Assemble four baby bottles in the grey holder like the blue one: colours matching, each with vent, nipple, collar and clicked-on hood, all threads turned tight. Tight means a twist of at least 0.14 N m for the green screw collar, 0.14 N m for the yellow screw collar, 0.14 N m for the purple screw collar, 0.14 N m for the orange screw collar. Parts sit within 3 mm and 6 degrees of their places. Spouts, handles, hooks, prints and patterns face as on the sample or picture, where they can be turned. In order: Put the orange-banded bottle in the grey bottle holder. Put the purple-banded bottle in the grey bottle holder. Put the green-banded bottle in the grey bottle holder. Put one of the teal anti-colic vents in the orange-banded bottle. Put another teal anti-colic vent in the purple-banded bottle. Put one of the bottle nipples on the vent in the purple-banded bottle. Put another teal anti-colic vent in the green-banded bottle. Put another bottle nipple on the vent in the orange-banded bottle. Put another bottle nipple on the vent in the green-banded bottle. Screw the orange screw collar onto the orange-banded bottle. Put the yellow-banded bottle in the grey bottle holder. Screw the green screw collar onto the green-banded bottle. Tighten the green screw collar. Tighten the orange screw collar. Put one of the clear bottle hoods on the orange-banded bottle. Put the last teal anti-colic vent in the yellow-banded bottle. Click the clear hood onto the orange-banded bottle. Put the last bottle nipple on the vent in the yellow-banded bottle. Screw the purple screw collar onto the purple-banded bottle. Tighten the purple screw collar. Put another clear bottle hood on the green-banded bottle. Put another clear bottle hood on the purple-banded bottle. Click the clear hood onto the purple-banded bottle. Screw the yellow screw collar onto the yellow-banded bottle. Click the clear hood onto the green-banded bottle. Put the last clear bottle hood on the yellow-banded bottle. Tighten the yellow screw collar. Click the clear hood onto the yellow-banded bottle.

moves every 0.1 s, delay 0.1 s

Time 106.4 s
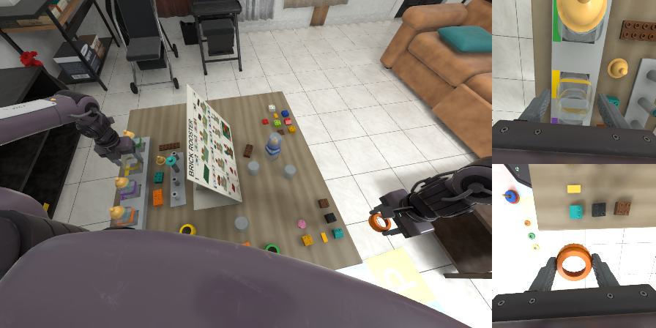C559 R606645284500600500475500597054e637549215 L386658348500600500598500520074e386551277 E514557

L506442496
L511440498
L517447500499500499500
L521460502
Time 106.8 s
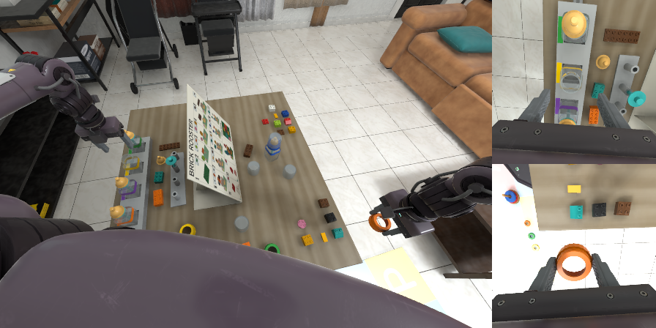C559 R606645284500600500475500597054e637549216 L390633349500600501598500520074e383549272 E514557

L530463512502500498500
L525472504499499500500e518478532
L530475497e525456536
L541470502e531455540
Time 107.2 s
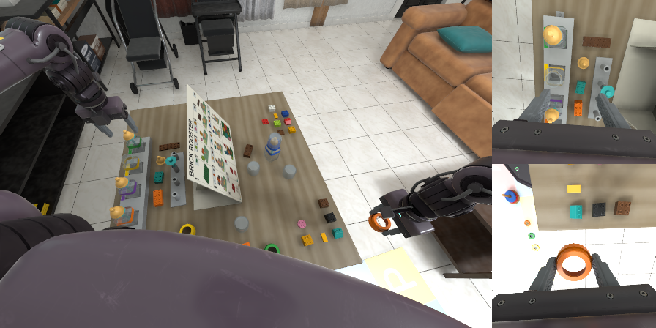C559 R606645284500600500475500597054e637549215 L402621353500600500598499520074e387541277 E514557

L554468514e536465544
L560477516e540477547
L561484516e543483546
L560485516e548484545
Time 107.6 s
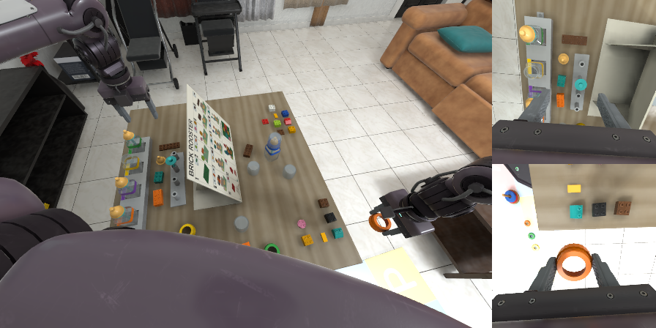C559 R606645284500600500475500597054e636549215 L425610362499600500598501520074e397530290 E514557

L560486513e551483540
L561487510e552486536
L562490503e551488531
L563495495e549493527
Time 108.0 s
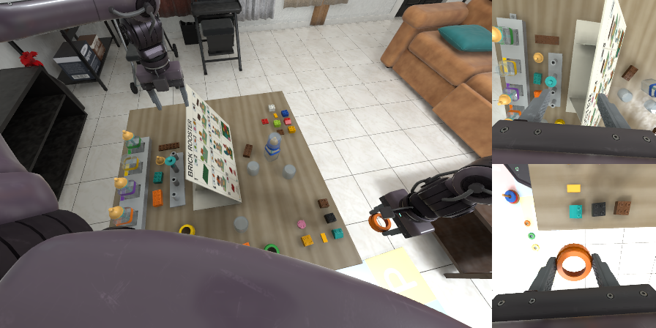C559 R605645284500600500475500597054e636549215 L451604367500600500598500520074e413521299 E514557

L560502486500501500500
L557509477
L553515469
L548519462
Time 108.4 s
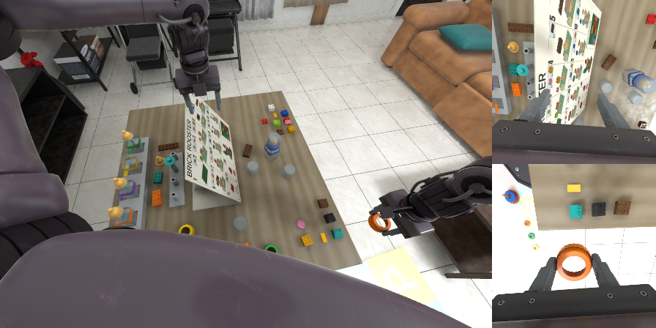C559 R605645283500600500475500597054e635549214 L476607359499600500598501519074e423520305 E514557

L542523457
L538526454e518514513
L534528451e517514512
L531529450e516517512
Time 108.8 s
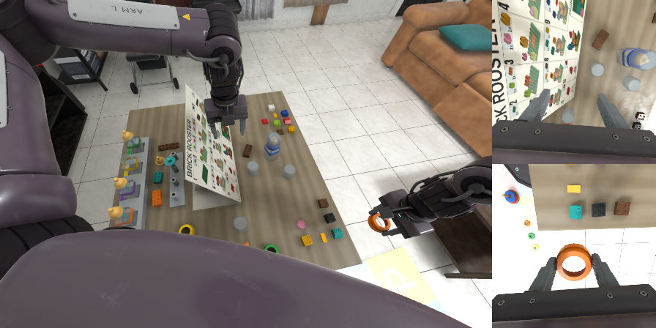C559 R605645283500600500475500597054e635549215 L493618340500600500598500519074e429524309 E514557

L527530449e516519511
L525530448
L523531448
L522531448
